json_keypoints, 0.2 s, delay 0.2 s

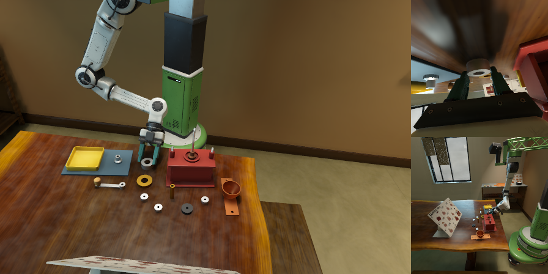R 507 225 33, 66 25 -71, -35 94 0, 49. Base. Camera 1127 753 800, -72 -33 -61, -49 87 11
{"arm": {"points": [427.4, 194.9, 118.2, 518.8, 192.4, 33.0, 494.4, 257.4, 33.2]}, "base": [0.0, 0.0, 0.000]}

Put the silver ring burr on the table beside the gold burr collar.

{"arm": {"points": [427.5, 195.3, 116.0, 521.4, 185.4, 30.7, 491.7, 264.5, 30.7]}}
